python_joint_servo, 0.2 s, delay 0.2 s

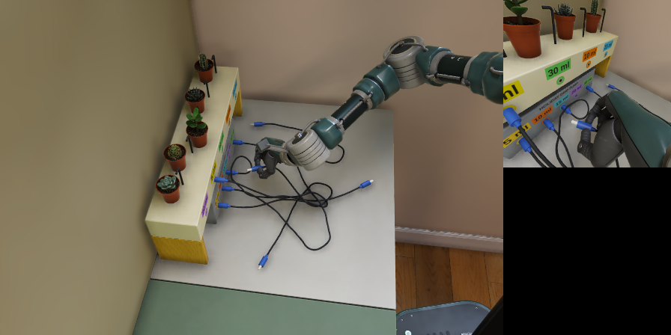R joints 35 57 -56 97 16 -81 139, 562 -379 95, 46 5 -89, 6 -100 -2, 2, tips 18 34 106, 18 56 108, 7 45 63, -10 43 56, -22 42 51. Torso joints 791. Base. Camera 633 421 1134, -4 -61 -79, -99 14 -5
arm.servo_j([0.609, 1.000, -0.977, 1.700, 0.286, -1.414, 2.418])
arm.gripper.move(0.002)
arm.move_thumb(0.018, 0.034, 0.106)
arm.move_index(0.018, 0.056, 0.108)
arm.move_middle(0.007, 0.045, 0.063)
arm.move_ring(-0.010, 0.043, 0.056)
arm.move_little(-0.022, 0.042, 0.051)
torso.move(0.791)
base.move(0.000, 0.000, 0.000)

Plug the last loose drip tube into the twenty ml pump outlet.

arm.servo_j([0.642, 0.882, -0.927, 1.367, 0.299, -1.473, 2.517])
arm.gripper.move(0.000)
arm.move_thumb(0.019, 0.042, 0.102)
arm.move_index(0.021, 0.048, 0.103)
arm.move_little(-0.021, 0.041, 0.051)
